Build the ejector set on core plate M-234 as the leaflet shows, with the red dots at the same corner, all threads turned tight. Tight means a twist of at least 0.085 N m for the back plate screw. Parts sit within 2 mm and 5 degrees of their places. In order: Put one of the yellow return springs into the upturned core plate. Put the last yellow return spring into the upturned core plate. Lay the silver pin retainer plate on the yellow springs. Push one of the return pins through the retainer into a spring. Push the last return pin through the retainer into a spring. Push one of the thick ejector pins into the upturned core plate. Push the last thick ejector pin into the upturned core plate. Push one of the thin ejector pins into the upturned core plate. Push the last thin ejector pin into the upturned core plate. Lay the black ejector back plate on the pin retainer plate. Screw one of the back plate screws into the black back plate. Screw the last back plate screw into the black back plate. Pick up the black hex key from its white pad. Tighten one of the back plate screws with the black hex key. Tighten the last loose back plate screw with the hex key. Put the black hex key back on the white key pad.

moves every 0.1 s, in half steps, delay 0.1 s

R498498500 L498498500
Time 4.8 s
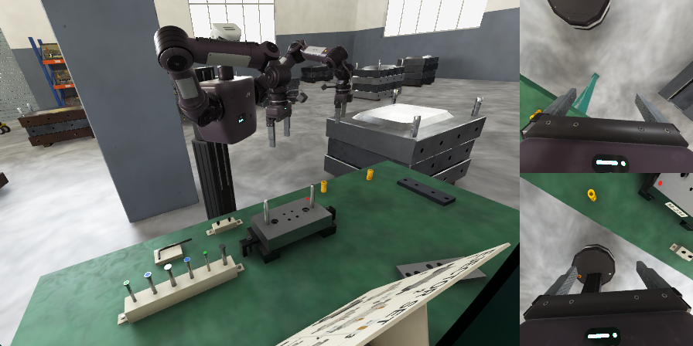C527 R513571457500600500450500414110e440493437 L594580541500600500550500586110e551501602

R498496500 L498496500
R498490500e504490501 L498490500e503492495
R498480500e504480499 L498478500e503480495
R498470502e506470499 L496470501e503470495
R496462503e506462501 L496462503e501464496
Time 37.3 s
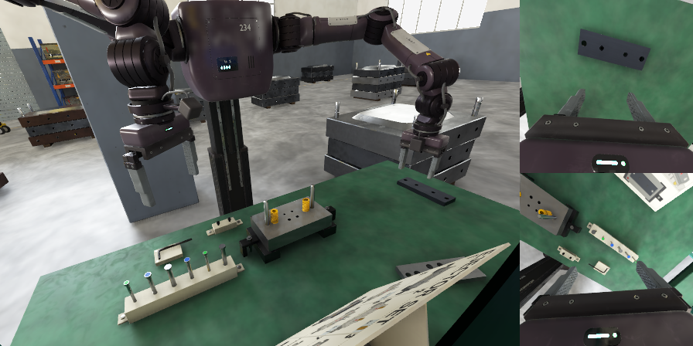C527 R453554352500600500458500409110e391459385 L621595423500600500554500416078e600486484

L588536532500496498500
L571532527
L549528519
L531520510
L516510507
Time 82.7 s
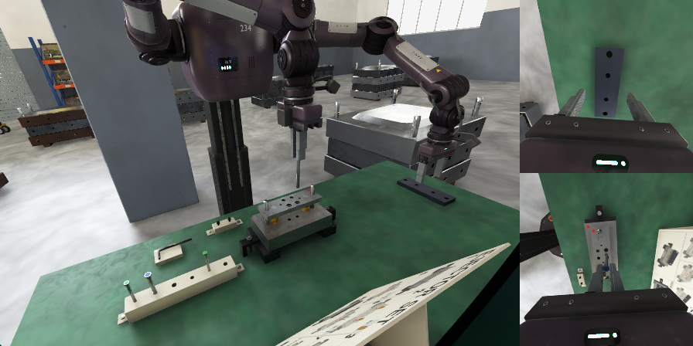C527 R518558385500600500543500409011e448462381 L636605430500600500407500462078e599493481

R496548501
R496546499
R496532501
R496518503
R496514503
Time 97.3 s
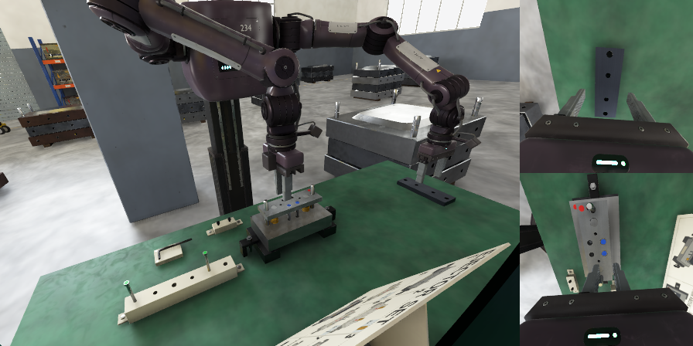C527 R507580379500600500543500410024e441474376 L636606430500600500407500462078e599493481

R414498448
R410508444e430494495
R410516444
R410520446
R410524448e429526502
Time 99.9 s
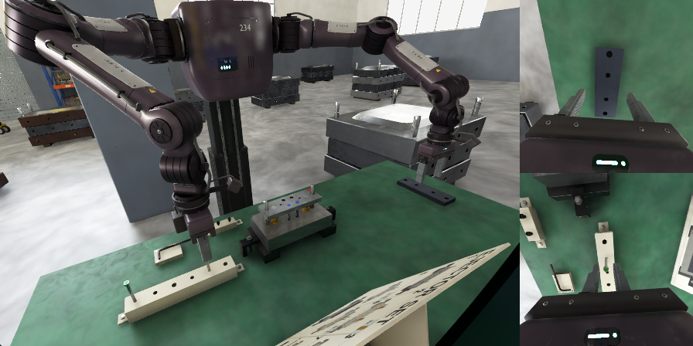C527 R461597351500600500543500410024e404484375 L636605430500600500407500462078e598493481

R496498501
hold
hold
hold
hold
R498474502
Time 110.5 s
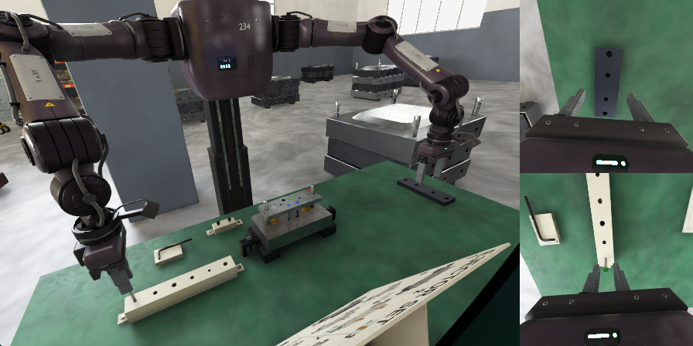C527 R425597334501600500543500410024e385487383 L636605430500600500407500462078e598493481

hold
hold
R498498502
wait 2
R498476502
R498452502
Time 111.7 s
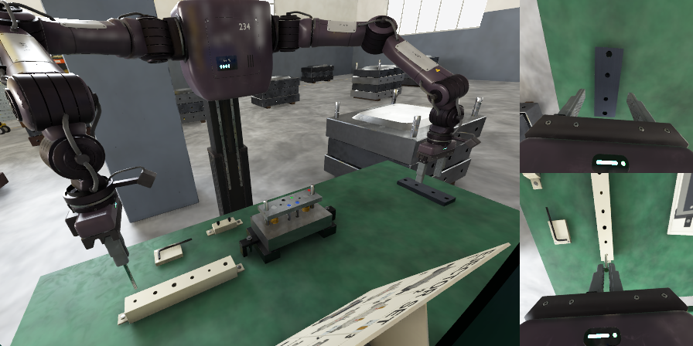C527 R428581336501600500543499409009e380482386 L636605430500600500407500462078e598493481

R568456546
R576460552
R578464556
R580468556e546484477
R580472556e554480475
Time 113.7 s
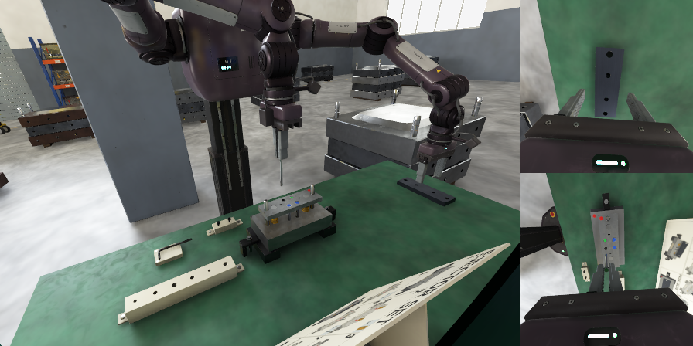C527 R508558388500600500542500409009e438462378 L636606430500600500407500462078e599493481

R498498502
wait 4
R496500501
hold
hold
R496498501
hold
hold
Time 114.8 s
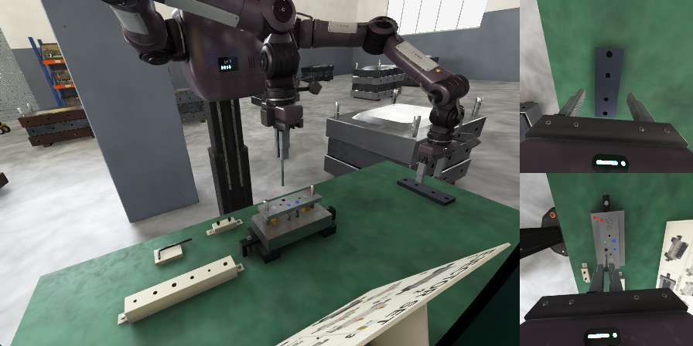C527 R509558389500600500542500409009e439463378 L636606430500600500407500462078e599493481

R496518501
R496540501
R498548500
R498544500
R496532503
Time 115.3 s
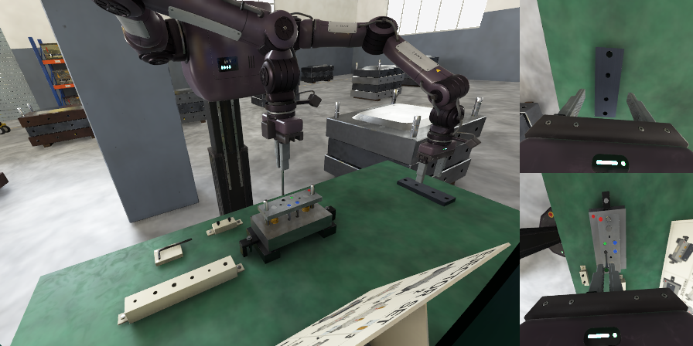C527 R509566388500600500542500409009e441467377 L636606430500600500407500462078e598493481

R496520503
R496512501
R496512501
hold
hold
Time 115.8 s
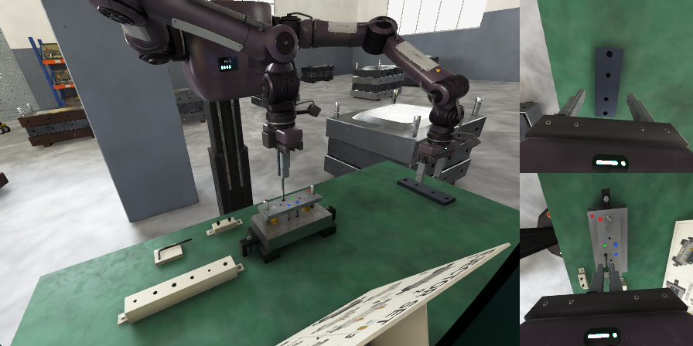C527 R509571388500600500542500409009e442470377 L636605431500600500407500462078e599493481

hold
R496496501
R496486503
R496468503e499480504
R496456503e497472507
R496454503
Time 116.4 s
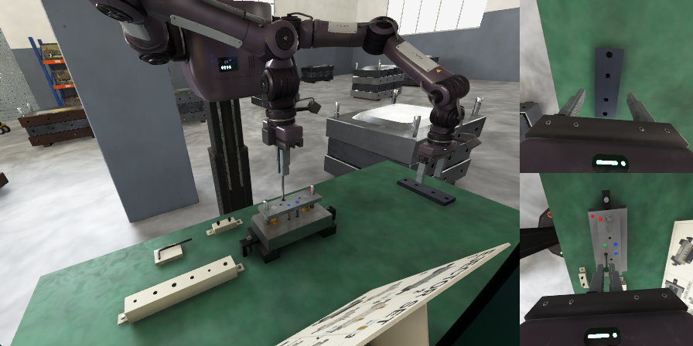C527 R509568388500600500543500409009e441468377 L636606430500600500407500462078e598493481

R496458503
R496468501
R496480499
R498490500
hold
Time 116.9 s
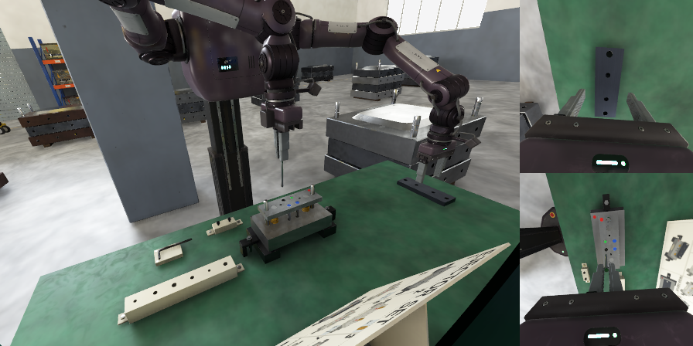C527 R508558389500600500542500409009e439463378 L636605430500600500407500462078e599493481

hold
hold
R498518502
R498538500
R498548500
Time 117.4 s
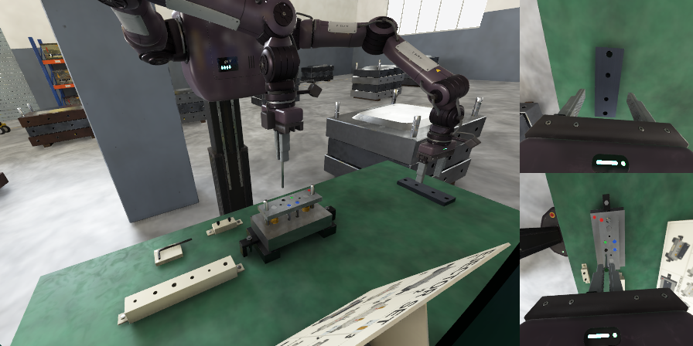C527 R509561389500600500543500409009e440464378 L636605430500600500407500462078e599493481

R498546500
R496532503
R496518503
R496514501
R496512501
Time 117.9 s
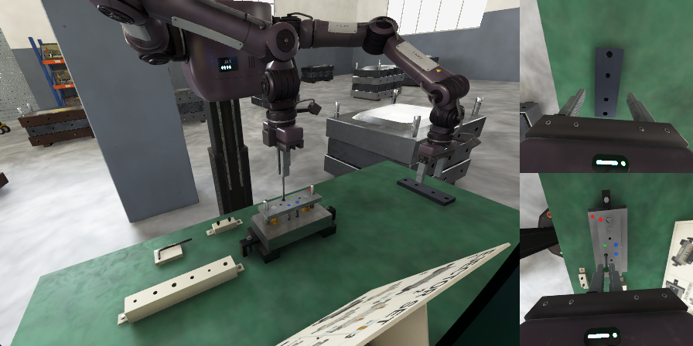C527 R509570389500600500542500409009e442470377 L636606430500600500407500462078e599493481

Re509500502
hold
hold
hold
R496514503
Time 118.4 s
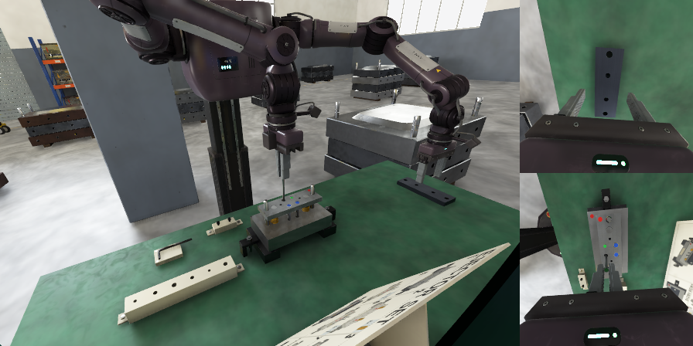C527 R509571389500600500543500409009e443470377 L636606430500600500407500462078e598493481

R494530503
R494540501
R496540501
R498532500
R498524500
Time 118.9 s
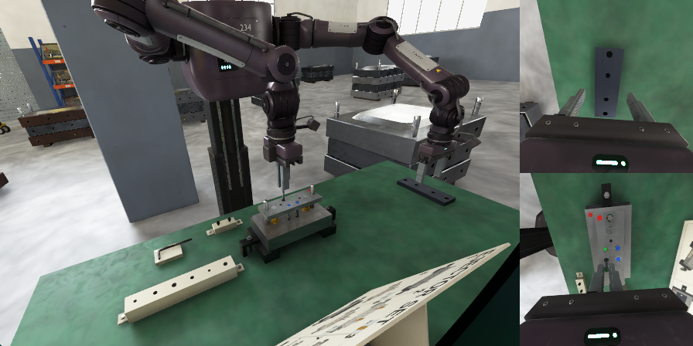C527 R509580389500600500543500409009e444475376 L636606430500600500407500462078e599493481

R496522503
R496522503
R498520500
R498520500
R496520501e513508504
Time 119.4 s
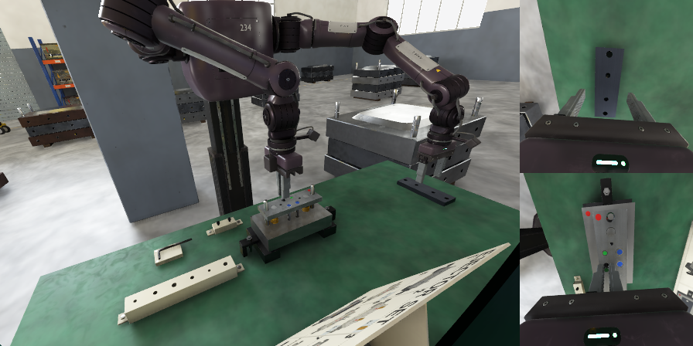C527 R509587389500600500542500409009e445479376 L636605430500600500407500462078e599493481

R496518501500500500510
hold
R496502501
hold
hold
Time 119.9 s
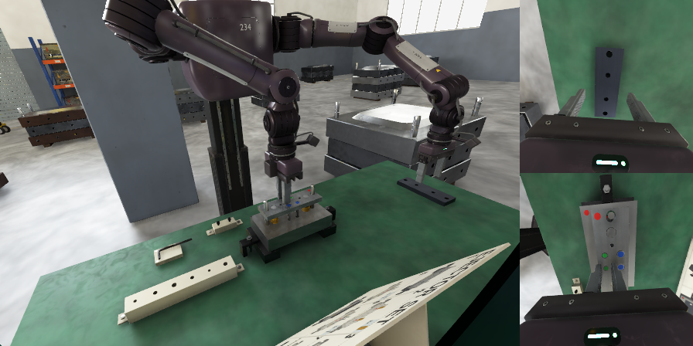C527 R509590389500600500542500409018e447480376 L636605430500600500407500462078e598493481

hold
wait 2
L496516503500498500500
L494534503500496500500
L494540503
L496538503500498498500
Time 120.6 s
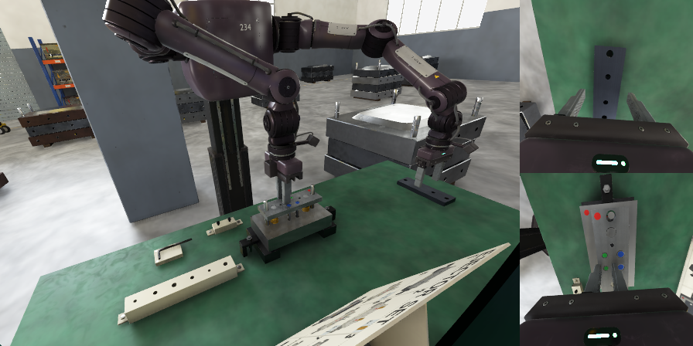C527 R509590389500600500542500409019e447480376 L636611431500600500408500460078e598495479

L496534503
L496528503
L496516501
hold
hold
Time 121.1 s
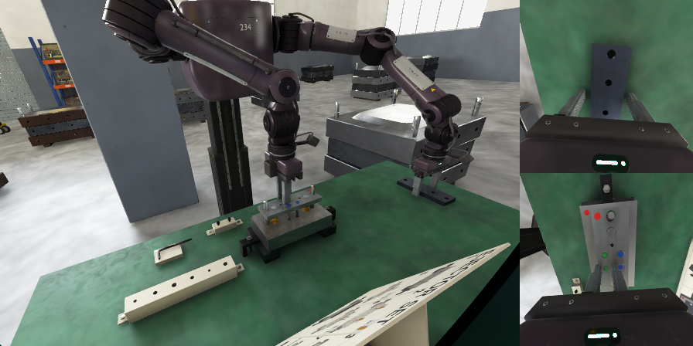C527 R509590389500600500542500409019e447480376 L636619431500600500408500460078e596501476

L496496501500500500460
L496496501500500500460
L496498501500500500460
L498498502
hold
L496496503500500500460
L496496503500500500460
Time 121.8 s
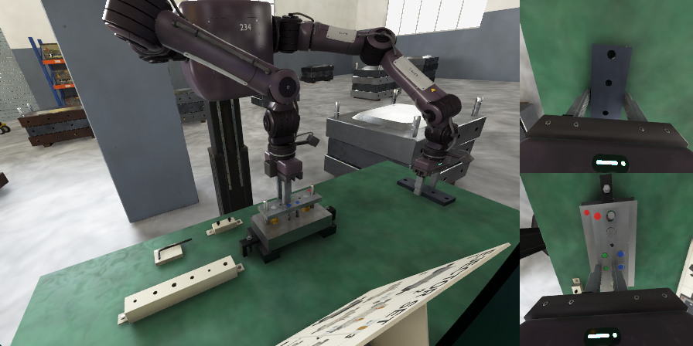C527 R509590389500600500542500409019e447480376 L636619431500600500408500460056e596501476

L496496503500500500490
L496496503500500500490
L496496503500500500490
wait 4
R482484503500492500500 L487474498
R466470505500480500503 L474450493500498500500
R456474505500458498500 L453432481498492498500
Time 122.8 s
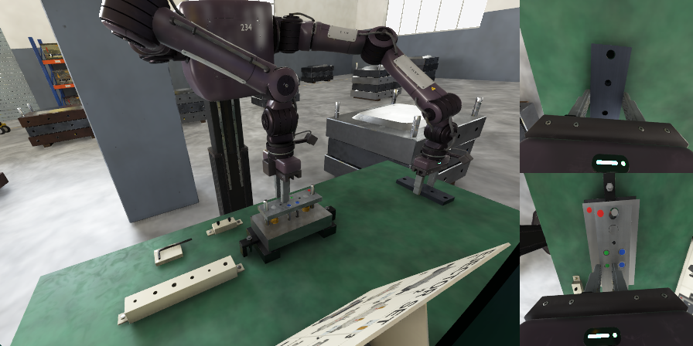C527 R507588389500600500547500412019e445479376 L635617431500600501408500460056e596500477

R448488504500438498500 L432424477500484498500
R450496504500432500500 L417430472500476500500
R456500503500432500500e488476502 L410440467498470500500
R460502504500430500500e491474504 L410450467500466502500
R460502504500428500500e486478503 L412452468500464502500
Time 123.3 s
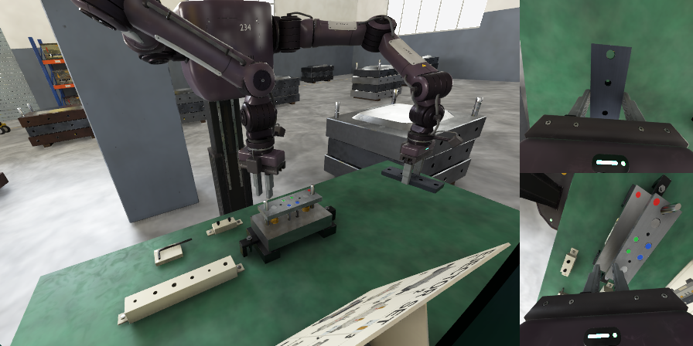C527 R495586390500600500588500452022e437472375 L615601423501600500419500441056e599491485

R460504504500426500500e477498496 L412454468500464500500
R460504504500428500500e470510494 L411456471500464500500
R458504506500428500500e462522491 L412458468500464500500
R460504504500426500500e449542488 L415460470500464500500
R462506503500426500500e453536491 L417462472500466500500
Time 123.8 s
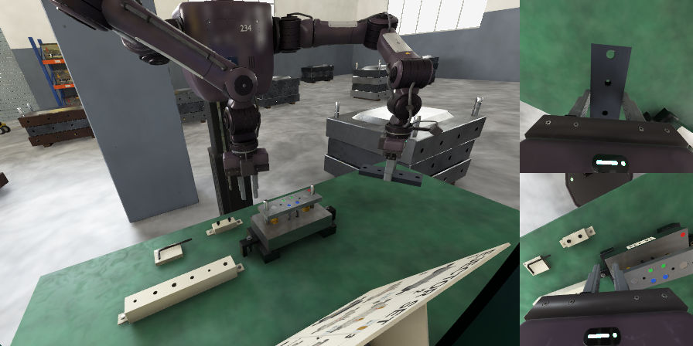C527 R485587391500600500598500520022e429471374 L592591415500600500445500417056e599490482

R462506503500426500500e465520497 L417464473500466500500
R462506503500426500500e469514500 L417466472498464500500
R462506505500426500500e461518499 L417466473500464500500
R462506505500426500500e462520501 L415466474500464500500e478490441
R462506503500426500500e460522502 L415466470500464500500e478476439
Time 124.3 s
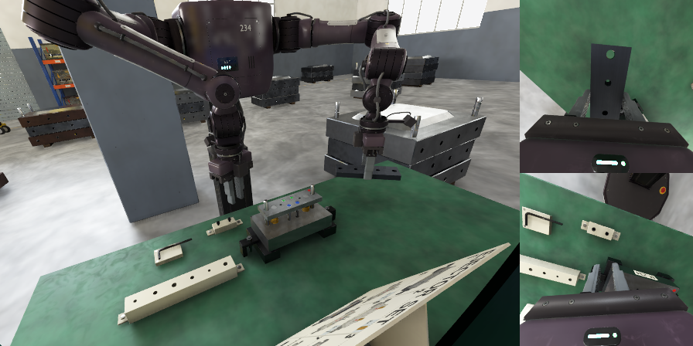C527 R475589391500600500561500579022e417478373 L569583407500600500476500403056e596490472

R462506501500426500500e462516503 L413466470500464500500e468470433
R462508503500428498500e460518506 L413468470500464500500e466464433
R460508506500428498500e463512507 L411470471500464500500e455456427
R460508506500426500500e467506509 L408470469500464500500e449464427
R462508503500426500500e461514510 L406472470500466500500e441472428
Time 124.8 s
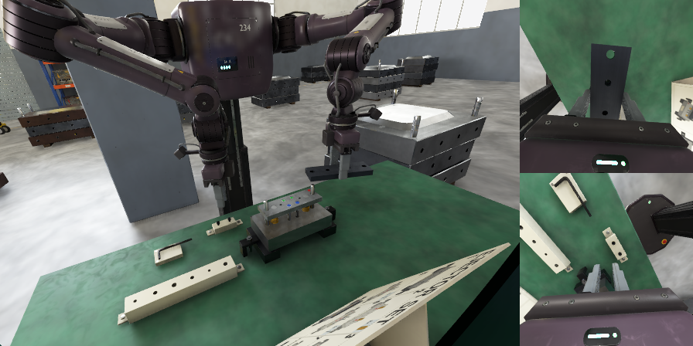C527 R465591392500600500496500600022e405482375 L545577398500600501511500401056e588481455

R460512504500426500500e460516512 L404476468498466500500e438476433
R458512506500428500500e454518515 L406482468498468500500e435486437
R458514506500430500500e456518517 L411488471498472500500e432486442
R460518506500444500500e461518518 L428498477500482500500e440496453
R465518507500460500500e465520517 L448508484500490500500e452508465
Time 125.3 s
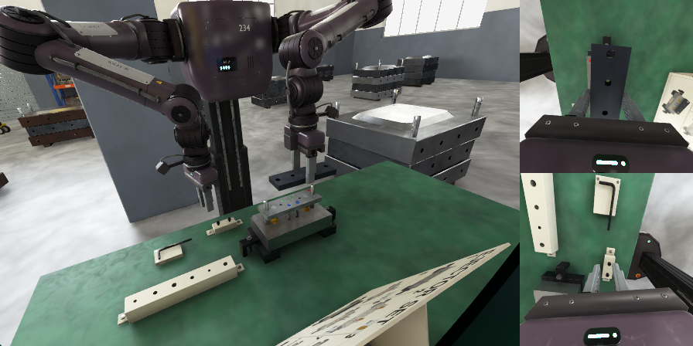C527 R454595392500600500434500575022e393486379 L520574389501600500540500408056e571476437

R476514505498476500500e476516513 L467518490e467516476
R487510505498488500500 L483522497e481518485
R494504503 L494514501e493514493
L498506502e491508494
Le495502497
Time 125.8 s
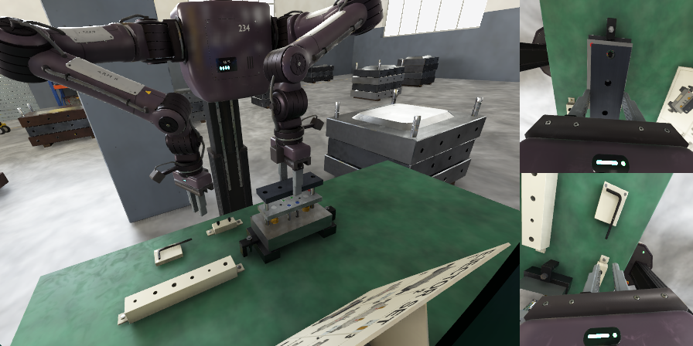C527 R449598393500600500423500564022e387490382 L513580387500600501543500409056e563479431

hold
hold
hold
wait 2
R503498504 L503492506
R505498505
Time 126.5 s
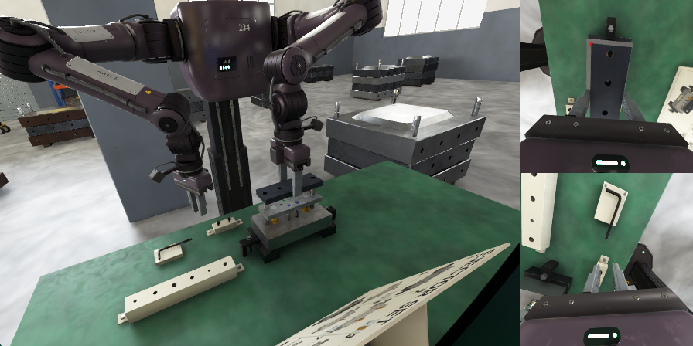C527 R449598393500600500423500564022e387489382 L513580387500600500542500409056e563480431

L503492506
hold
hold
hold
L498498502
L498502500
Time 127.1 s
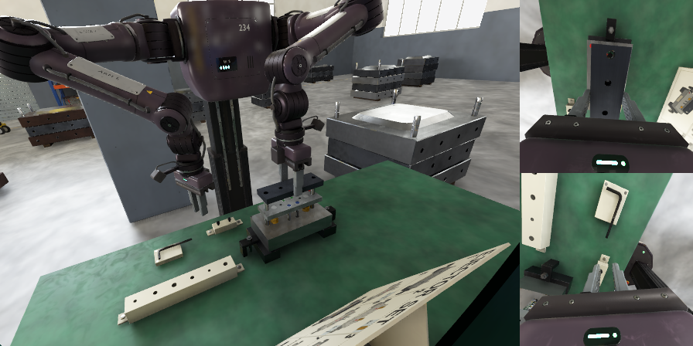C527 R449598393500600500423500564022e387489382 L513580387500600500542500409056e564480432

L498506502
L500508502
R501498504 L501510504
L501512504
L501514504498500500500
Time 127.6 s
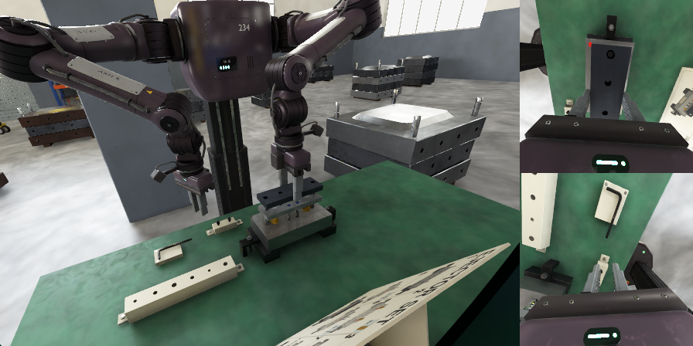C527 R449598393500600500423500564022e387489382 L513584387500600501542500409056e563482431

L500514502
L500510502e495504497
L501504504e495498497
hold
hold
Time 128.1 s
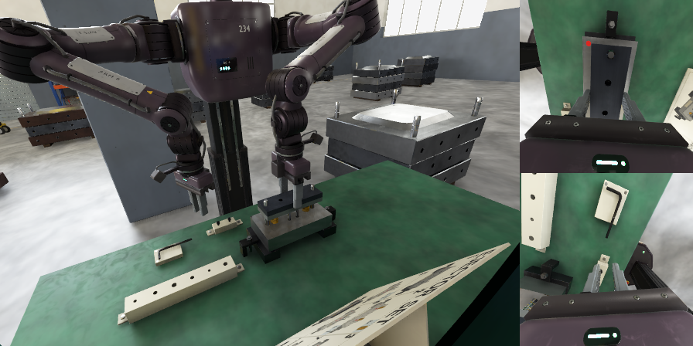C527 R449598393500600500423500564022e387490382 L513589387500600500542500409056e562485430

hold
L500494502
hold
L501492504
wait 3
R514490511 L501492504500500500514
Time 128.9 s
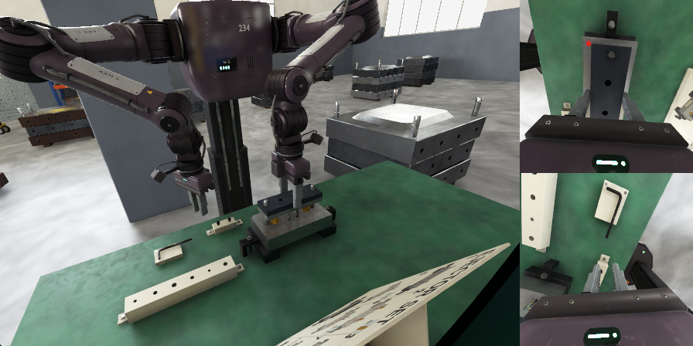C527 R449598393500600500423500564022e387490382 L513589387500600500542500409056e562484430

R532486518500498500500 L501494504
R554494528 L507476507
R570508537500498500500 L519452515500504500500
R566520534500498500500 L540448529500520500500
R550526527500498500500 L558452544500538500460
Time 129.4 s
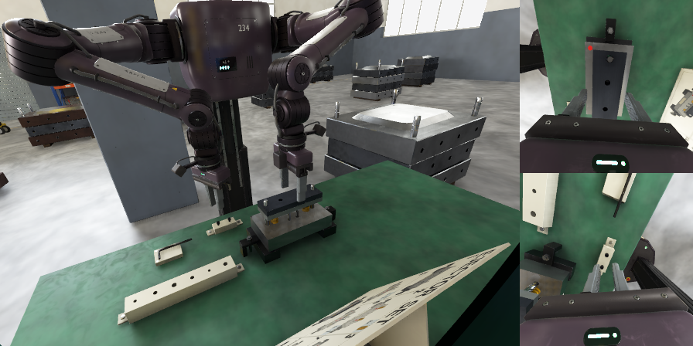C527 R462598399500600500422500563022e400492376 L516583389500600499539499408070e565481432

R528522517 L568456558500552500460
R510516508 L572458567502562500460e560450566
R503508504 L572460574502568500500e555452573
L570462578502572500466e553458581
L569466582502572500500e550466590
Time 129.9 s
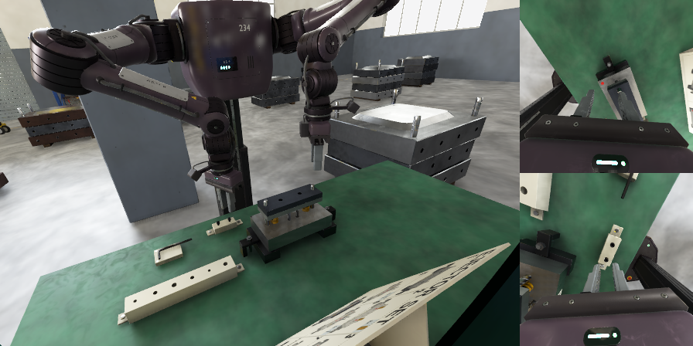C527 R467603402500600500422500562022e410496374 L535571405500600500484500401037e581469449

L566468585500570500500e546474597
L562470588500568500500
L558472586502562500500
L545476575502544500500
L530482559500526500500
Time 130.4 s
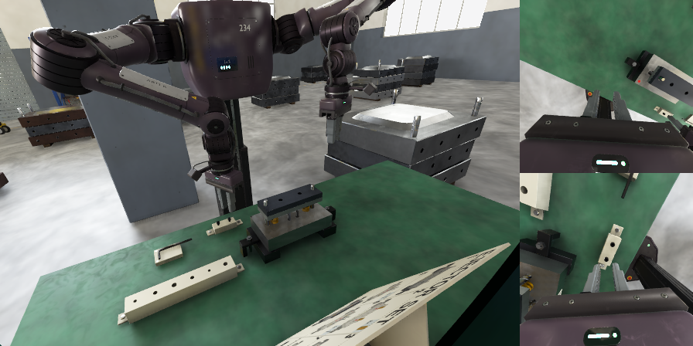C527 R468603402500600500422500562022e410496374 L552563428499600500430499429025e594463478

L518488539500514498500
L511492522
L504496509
L499500504502500500500
hold
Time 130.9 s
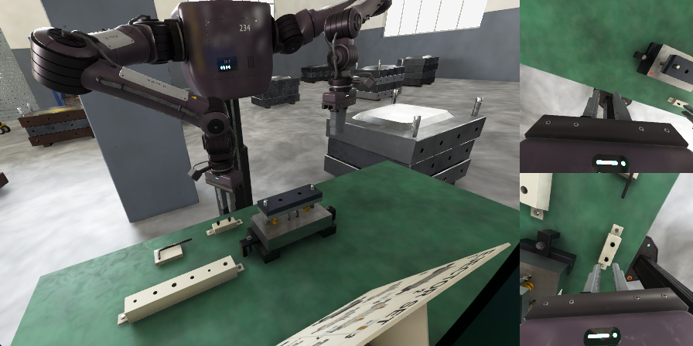C527 R468603402500600500422500562022e410496374 L557561435500600499424499435025e597465492

hold
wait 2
R496500501 L498498500
hold
R496500501 L496498501
L496498501
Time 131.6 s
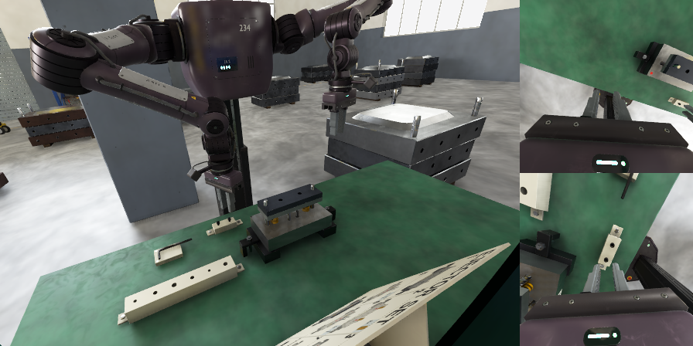C527 R467603402500600500422500562022e409496374 L556561435500600500424500435025e597465491

hold
hold
R498512500
R498528500
R498532500
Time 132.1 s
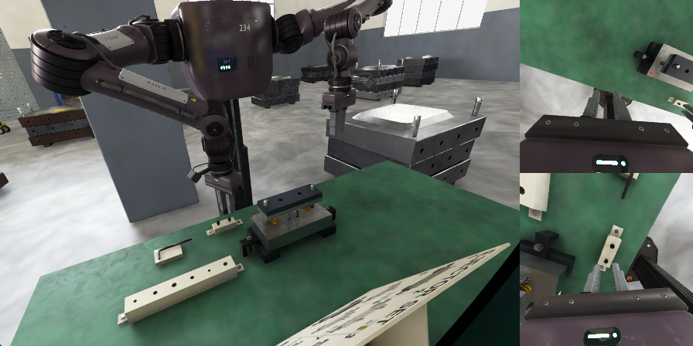C527 R467605402500600500422500562022e409497375 L556561435500600500424500435025e597465491

R498528500
R496522501
R498514500
R498508502
hold
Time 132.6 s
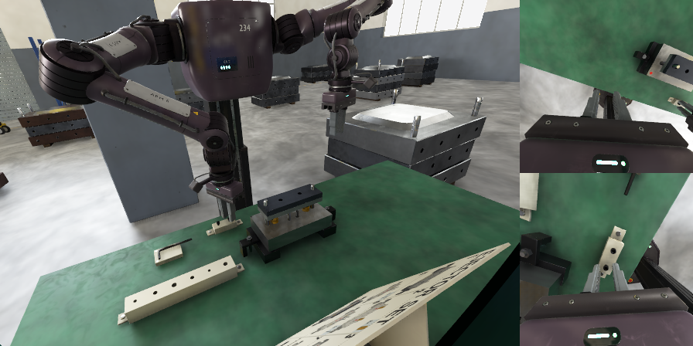C527 R467612401500600500422500562022e410501375 L556561435500600500424500435025e597465491

hold
R500498500500500500478
hold
hold
hold
hold
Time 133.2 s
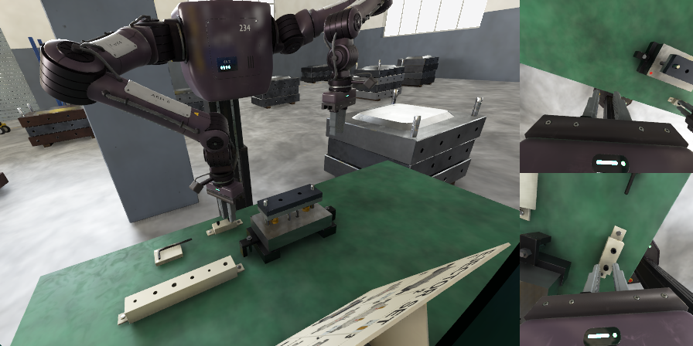C527 R467612401500600500422500562022e411501375 L556561435500600500424500435025e597465491

hold
hold
hold
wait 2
R498486502
R502472502
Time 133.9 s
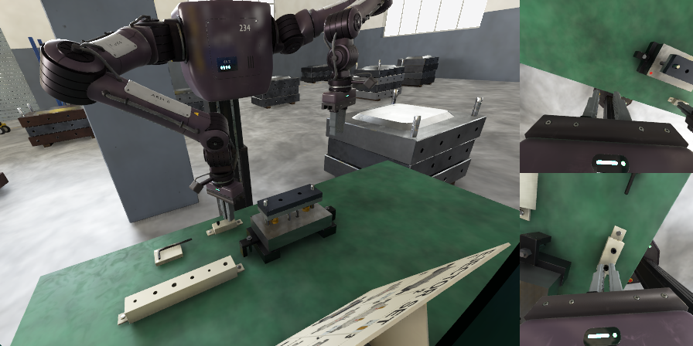C527 R467612401500600500422500562008e411501375 L556561435500600500424500435025e597465491

R516458497500496500500
R529446494500492500500e525466491
R549436492500488500500
R563432488500482502500
R573434486500478502500
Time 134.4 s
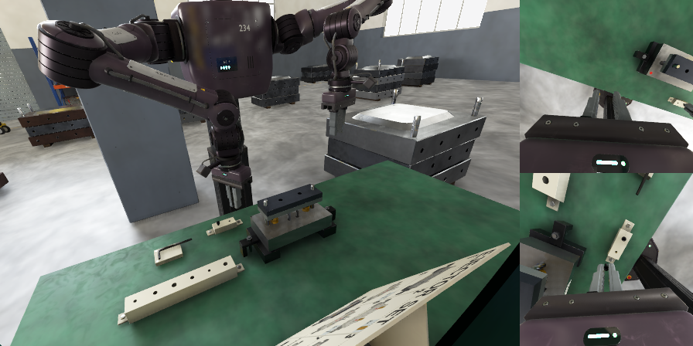C527 R476598400500600500417500556008e415494373 L556561435500600500424500435025e597465491

R577436485500476500500
R577440487500476500500
R579442486500476500500
R580446484500476498500e572454512
R580452484500478498500e573446518
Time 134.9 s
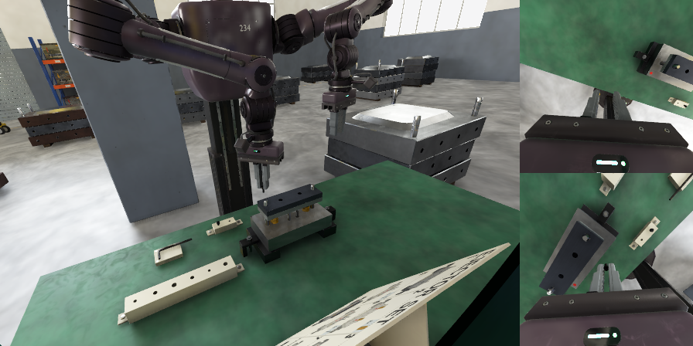C527 R498581395499600501407499536008e432484373 L556561435500600500424500435025e597465491

R575462485500480498500
R565474487500484500500
R555490489500488500500
R545506491498490498500
R527524493498494498500
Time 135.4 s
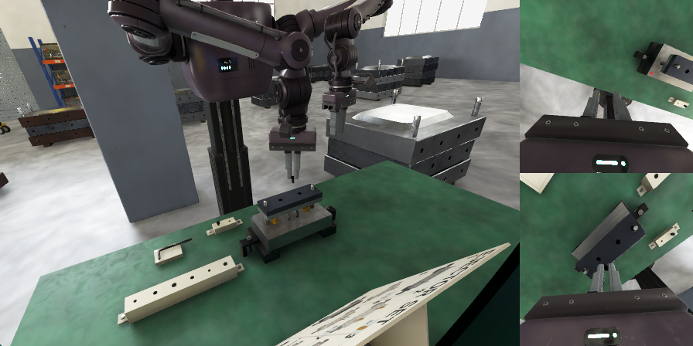C527 R517574391499600500402499521008e449476378 L556561435500600500424500435025e597465491

R514532497
R504526499
R498514500
R496508501
R496504501
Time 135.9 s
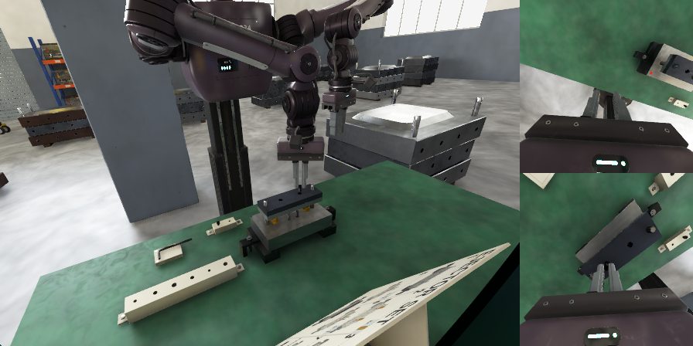C527 R520581390500600500402500519008e454480379 L556561435500600500424500435025e597465491

R498502502
hold
hold
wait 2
R496498501
R494498499
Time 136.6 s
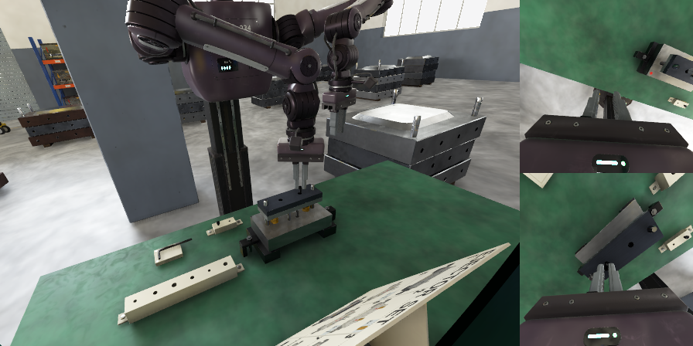C527 R520581390500600500402500519008e454480379 L556561435500600500424500435025e597465491

hold
hold
hold
R496504501500498500500
R496510501
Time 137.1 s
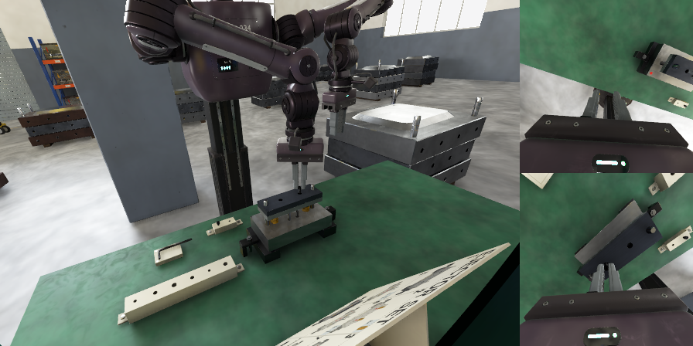C527 R520581390500600500402500519008e454480379 L556561435500600500424500435025e597465491

R496514503
R498514502
R498514500
R496512501
hold
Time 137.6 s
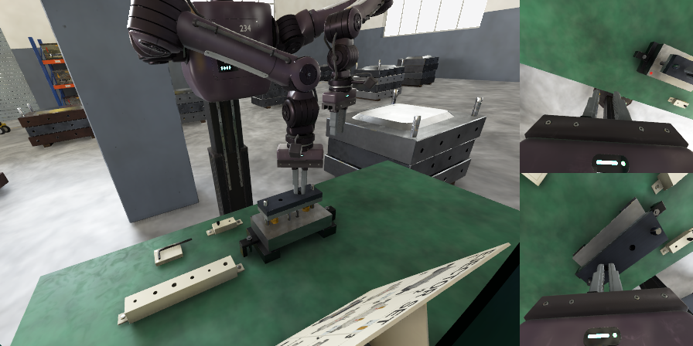C527 R520585390500600500402500518008e454482379 L556561435500600500424500435025e597465491

hold
hold
R496504501502546500500
R496504501502590500500
R496504501500606500500
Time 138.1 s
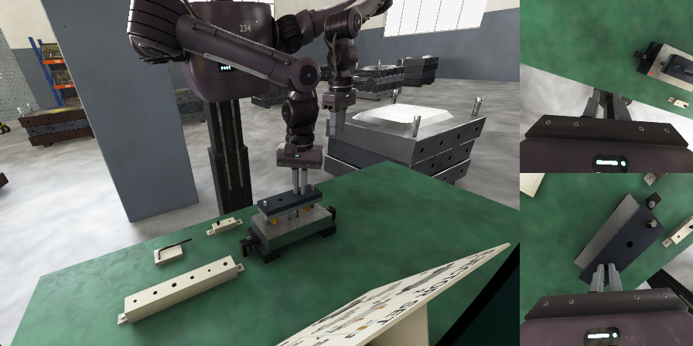C527 R520585390500600500409500541008e454484379 L556561435500600500424500435025e597465491

R496504501500606500500e500520498
R494504501500606500500e500510500 Le497492494
R496502501500608500500e504500501
R496500501500608500500
R496500501500606500500e504500501
